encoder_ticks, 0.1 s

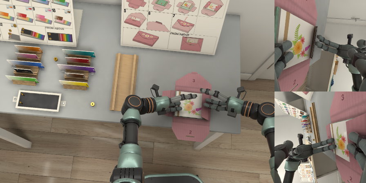R joints 1 8 69 86 -62 77, 487 -106 90, 42 84 -35, -15 -31 -94, 101, tips 0 -60 145, 12 59 146, -12 58 147. L joints 11 -5 55 69 -70 72, 477 -24 75, 16 -91 -38, 6 -37 93, 101, tips 0 60 145, 12 -59 147, -12 -59 147. Torso joints 876. Base. Camera 141 188 1308, 30 -2 -95, -4 -100 0
2055,2140,2834,3023,1342,2925,101,0,-60,145,12,59,146,-12,58,147,2177,1989,2671,2828,1255,2862,101,0,60,145,12,-59,147,-12,-59,147,876,0,0,2048

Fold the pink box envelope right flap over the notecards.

2063,2130,2812,3019,1346,2912,101,0,-60,145,12,59,147,-12,59,146,2179,1990,2660,2832,1256,2856,107,0,59,146,12,-64,145,-12,-65,145,876,0,0,2048
